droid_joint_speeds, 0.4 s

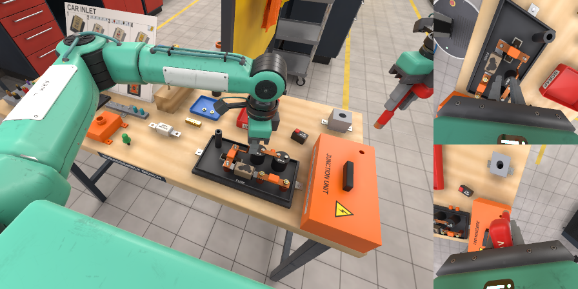R joints 113 42 -108 89 -73 88 -157, 642 -257 215, 0 0 -100, 37 -93 0, 21. L joints 89 27 -89 111 89 -91 8, 501 48 103, 0 0 -100, 97 23 0, 19. Torso joints 656. Base. Camera 129 24 542, 60 21 -77, 32 -95 0

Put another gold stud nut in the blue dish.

[0.01, 0.00, 0.00, -0.01, 0.00, 0.01, 0.00, 1.00, 0.00, -0.21, -0.04, 0.11, -0.01, 0.02, -0.76, 0.83, -0.004, 0.000, 0.000, 0.000]
